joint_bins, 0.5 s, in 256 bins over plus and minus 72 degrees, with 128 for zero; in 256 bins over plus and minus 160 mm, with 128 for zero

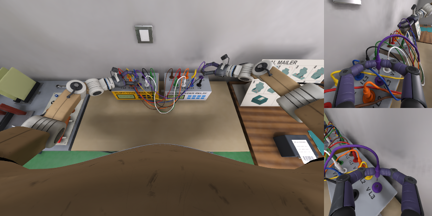R joints 52 34 -52 42 -39 27 123, 608 -253 182, 59 70 -41, 76 -64 -1, 6, tips 0 -12 130, 0 11 130. L joints 28 26 -23 67 -46 12 110, 539 143 187, 55 -80 -24, -82 -57 0, 6, tips 0 12 129, 0 -11 130. Torso joints 671. Base. Head 0 63. Camera 80 0 670, 45 0 -89, 0 -100 0

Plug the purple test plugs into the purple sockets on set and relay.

128 127 127 127 128 129 128 0 128 128 128 128 128 128 129 127 127 126 128 129 127 0 128 127 127 128 129 128 128 128 128 128 128 128
